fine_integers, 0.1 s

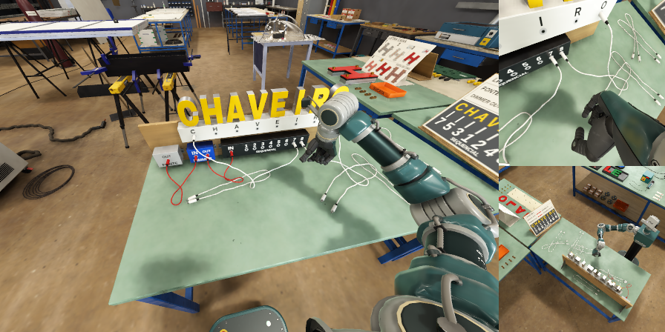R 505 -300 129, -7 47 -88, 36 -81 -46, 10, tips 18 29 106, 18 65 107, 7 43 74, -10 41 66, -22 39 60. Base. Head -11 46. Camera 132 -21 547, 68 -14 -72, -20 -98 0
50495,-29952,12856,-26040,-5073,-348,1044,1775,2868,10606,1757,6477,10750,668,4347,7358,-1018,4062,6604,-2177,3900,5977,0,0,0,-2001,7989

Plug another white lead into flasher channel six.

48824,-30211,11071,-24323,-7613,1228,1090,1783,2861,10607,1754,6459,10750,667,4353,7374,-1019,4060,6612,-2154,3904,5986,-6,26,2,-1988,7992
